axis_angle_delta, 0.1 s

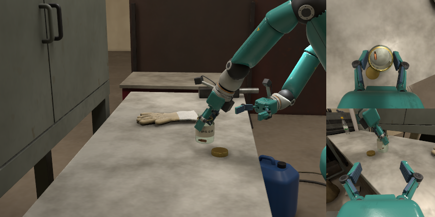R 464 213 84, -1 100 -9, 100 1 0, 96. L 476 413 85, 47 16 -87, 32 -95 0, 63. Camera -503 1338 524, 76 -58 -27, -61 -79 -1

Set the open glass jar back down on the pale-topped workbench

right position: 0.0 -1.7 1.0; rotation: -0.01 0.07 1.00 0.4
left position: 0.7 5.1 0.1; rotation: -0.01 0.00 1.00 8.0; gripper: 5.3
